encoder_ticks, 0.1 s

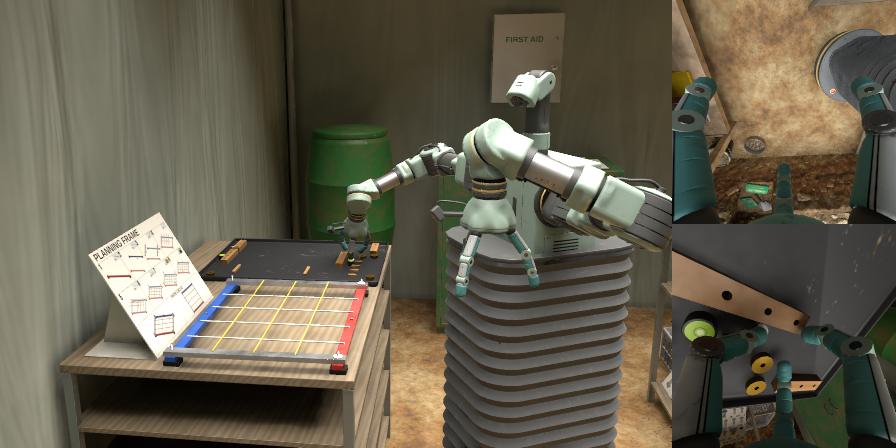R joints 96 99 -120 93 -143 80 -81, 254 -734 34, -3 -42 -91, -44 -81 39, 43, tips 0 -29 146, 26 15 147, -26 15 146. L joints 119 72 -91 107 -132 148 -111, 383 416 328, 0 0 -100, 0 -100 0, 142, tips 0 82 147, 71 -41 147, -71 -41 147. Torso joints 356. Base. Camera 981 1463 743, -28 -92 -26, -95 30 -2
3137,3178,687,3110,426,2961,1128,43,0,-29,146,26,15,147,-26,15,146,3403,2863,1016,3268,543,3728,787,142,0,82,147,71,-41,147,-71,-41,147,356,0,0,2048

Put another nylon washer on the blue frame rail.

3134,3190,691,3109,427,2956,1118,44,0,-30,147,26,15,147,-26,15,146,3403,2863,1016,3268,543,3729,787,142,0,82,147,71,-41,147,-71,-41,147,356,0,0,2048
